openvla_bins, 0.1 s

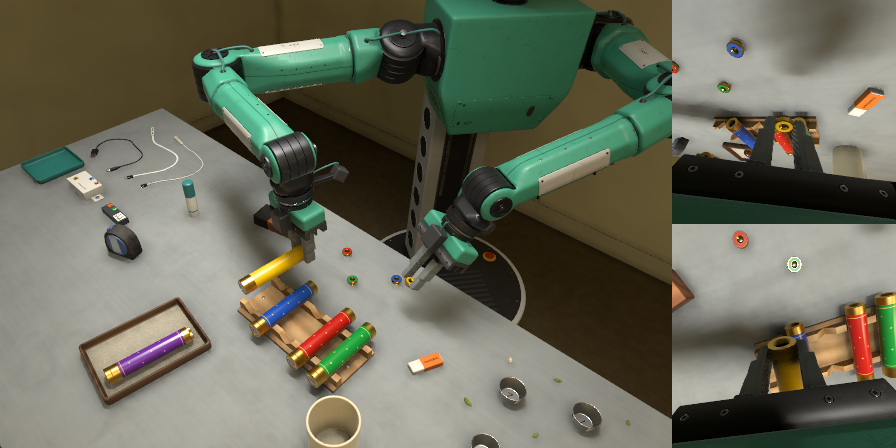R -62 50 978, 7 76 64, 62 47 -63, 29. L 143 100 955, -55 73 41, 38 65 -66, 20. Camera 793, 1 -76 -65

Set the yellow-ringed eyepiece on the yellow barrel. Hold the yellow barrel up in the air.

141 126 119 129 142 130 0 134 122 120 127 120 140 0
